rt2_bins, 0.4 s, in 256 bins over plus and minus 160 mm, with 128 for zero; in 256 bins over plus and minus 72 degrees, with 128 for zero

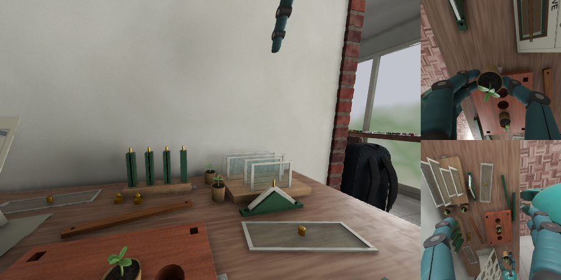R 358 -255 401, 0 -1 -100, -97 25 0, 126, tips 0 -75 146, 12 74 147, -12 74 147. L 391 233 126, 0 0 -100, 94 -35 0, 36, tips 0 27 145, 12 -27 147, -12 -27 147. Base. Head -22 8. Camera 194 -34 247, 92 -37 -14, -37 -93 0

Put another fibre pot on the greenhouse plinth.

0 128 128 128 128 128 128 0 128 128 128 128 128 128 128 128 128 133 59 108 128 129 100 211 128 128 128 128 128 128 128 128 128 128 128 128 128 128
